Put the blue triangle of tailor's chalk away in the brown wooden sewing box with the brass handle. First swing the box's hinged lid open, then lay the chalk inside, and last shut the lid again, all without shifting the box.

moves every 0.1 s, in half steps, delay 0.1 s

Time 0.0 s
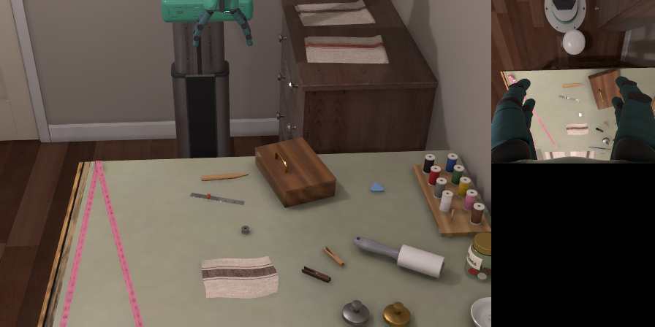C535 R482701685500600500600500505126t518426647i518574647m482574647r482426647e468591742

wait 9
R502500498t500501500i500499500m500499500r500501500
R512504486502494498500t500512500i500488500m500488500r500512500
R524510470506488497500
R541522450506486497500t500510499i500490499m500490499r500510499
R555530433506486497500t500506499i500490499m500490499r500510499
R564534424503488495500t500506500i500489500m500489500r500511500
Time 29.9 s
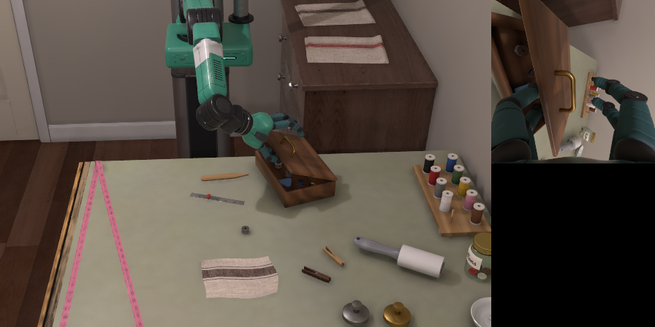C535 R527757641578556529552417520069t518456646i518541646m482541646r482456647e469695693

Rr500501500
hold
R500500500
R492510497498500502500t500501500
R478524491499500506500
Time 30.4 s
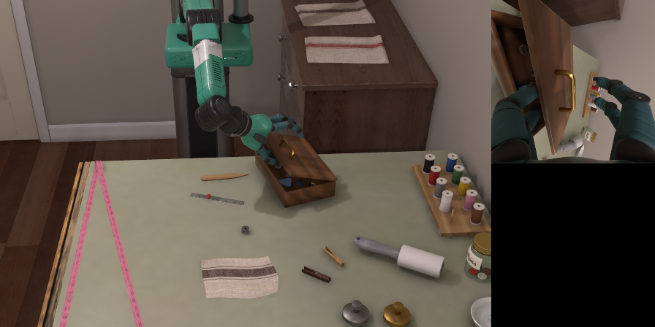C535 R527758641577556529553417520072t518455646i518544646m482543646r482455647e469696693

R470528488497500508500
R472524488497500508500
R478516491
R481514493t500501500
R485512494500500502500
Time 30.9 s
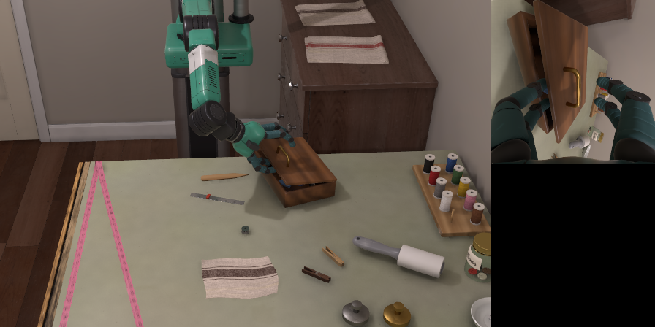C535 R520764639574561528557421522072t518456646i518544646m482543646r482455647e467700692

R489510495
R492510497
R492510497
R490508497
R489506495
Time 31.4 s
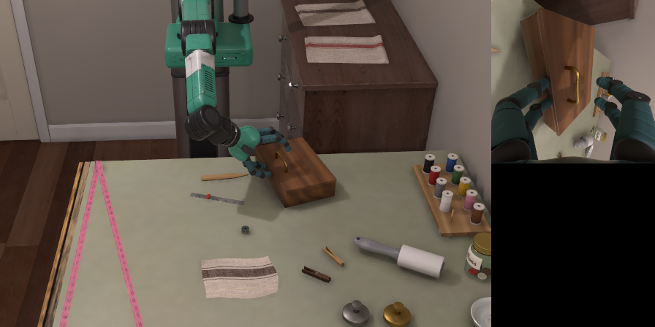C535 R517767638574561528558421521072t518456647i518544646m482543646r482456647e465703691

hold
R496502499
hold
hold
R498496500
R486482500
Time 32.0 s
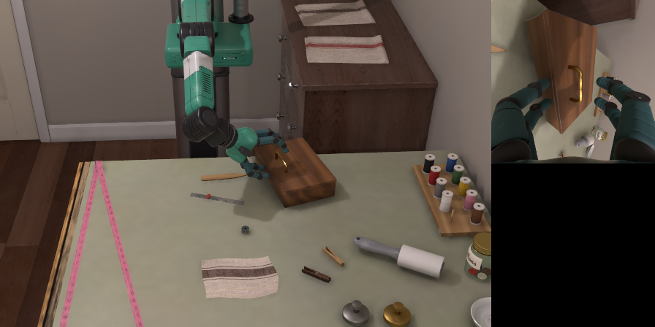C535 R516767637574562528558421522071t518456647i518544646m482543646r482456647e464704691

R472464500
R465442509
R466426519
R469416527
R474418528500500500500
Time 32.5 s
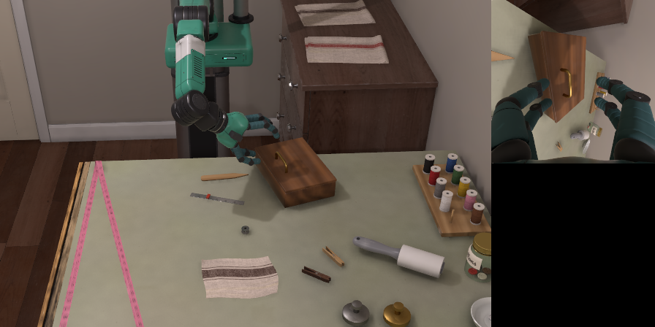C535 R509754640574562528558421522071t518456647i518544646m482543646r482456647e461693693

R479426525
R485438520
R492464511
R497486505
hold
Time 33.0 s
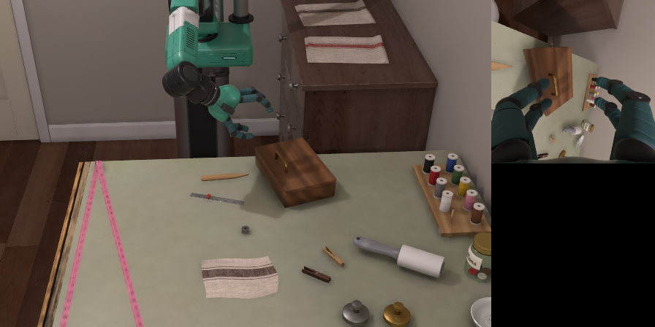C535 R505740645574562527558421522071t518456647i518544646m482543646r482456647e458677699

hold
hold
hold
hold
hold
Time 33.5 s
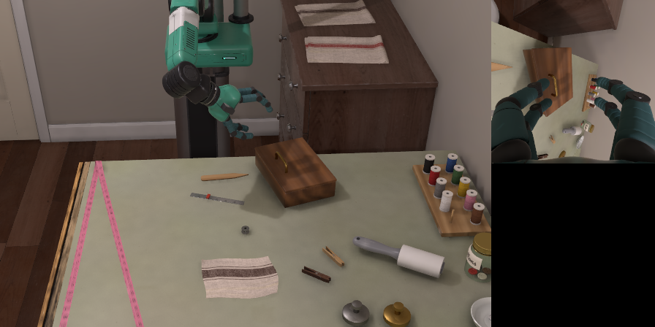C535 R505740645574561528558421522071t518456647i518544646m482543646r482456647e458677699

hold
hold
hold
hold
hold
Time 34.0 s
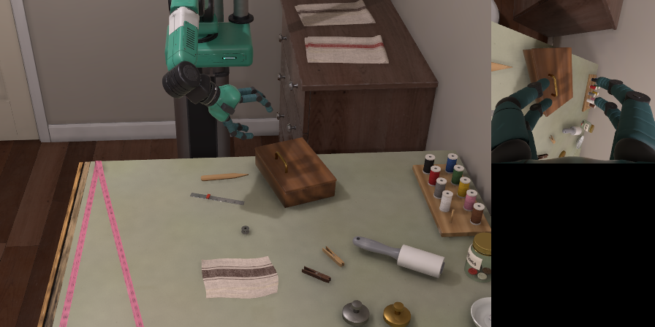C535 R505740645574561528558421522071t518456647i518544646m482543646r482456647e458677699

done
